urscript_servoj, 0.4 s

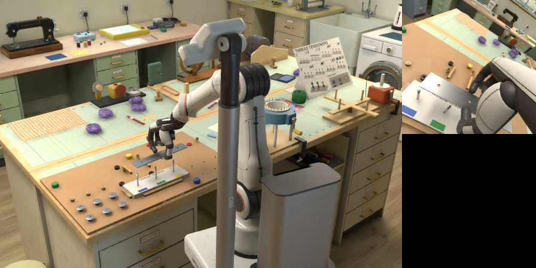R joints -6 2 123 22 24 -35, 588 121 118, -2 11 -99, 97 23 0, 21, tips 24 37 156, 24 95 157, 9 64 90, -15 61 80, -31 59 73. Torso joints 516. Base. Camera -973 645 1042, 81 -37 -45, -41 -91 0
servoj([-0.0994, 0.0330, 2.1479, 0.3885, 0.4171, -0.6090])
rq_move(215)
set_thumb([0.024, 0.037, 0.156])
set_index([0.024, 0.095, 0.157])
set_middle([0.009, 0.064, 0.090])
set_ring([-0.015, 0.061, 0.080])
set_little([-0.031, 0.059, 0.073])
set_torso([0.516])
set_base([0.000, 0.000, 0.0000])

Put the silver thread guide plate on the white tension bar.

servoj([-0.1757, 0.0139, 2.2200, 0.3998, 0.3406, -0.5300])
rq_move(243)
set_thumb([0.025, 0.050, 0.151])
set_index([0.026, 0.083, 0.152])
set_middle([0.009, 0.064, 0.089])
set_ring([-0.015, 0.062, 0.079])
set_little([-0.030, 0.059, 0.073])
